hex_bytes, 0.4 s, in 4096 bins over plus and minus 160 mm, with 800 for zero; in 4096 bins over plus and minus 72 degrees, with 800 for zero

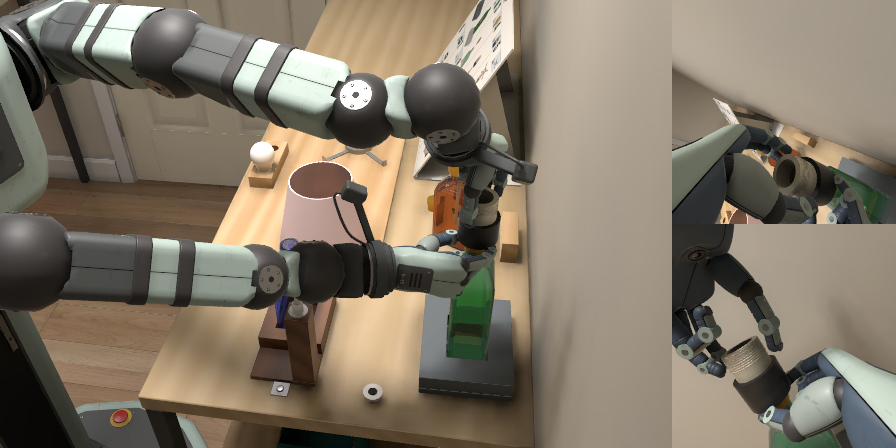R 136 557 624, 66 20 73, 74 1 -67, 14, tips 13 22 104, 13 58 105, 5 38 53, -8 36 46. L 140 498 627, 1 100 -1, -51 0 -86, 51, tips 13 -8 104, 20 -71 105, 5 -71 105, -9 -34 55. Base. Camera 1545, -3 64 77, 100 5 0

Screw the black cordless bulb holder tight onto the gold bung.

800800800800800800FFF8008008008008008008008008008008008008038007FC8007FE81BB2B8017578018008AF8018008B0801800800800800800800
